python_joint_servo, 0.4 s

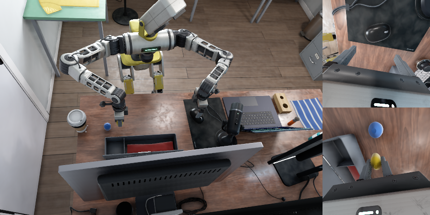R joints 118 53 -117 107 -85 75 -30, 471 -253 80, 21 -3 -98, -97 15 -21, 27. L joints 101 38 -85 87 98 -101 -49, 488 183 132, 0 0 -100, 99 -17 0, 110. Torso joints 281. Base. Camera 1010 -309 1216, -45 23 -86, 26 96 12
right.servo_j([2.068, 0.926, -2.040, 1.866, -1.491, 1.317, -0.530])
right.gripper.move(0.027)
left.servo_j([1.755, 0.659, -1.490, 1.520, 1.711, -1.767, -0.857])
left.gripper.move(0.110)
torso.move(0.281)
base.move(0.000, 0.000, 0.000)

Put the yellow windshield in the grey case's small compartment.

right.servo_j([2.096, 0.903, -2.006, 1.805, -1.441, 1.374, -0.575])
right.gripper.move(0.026)
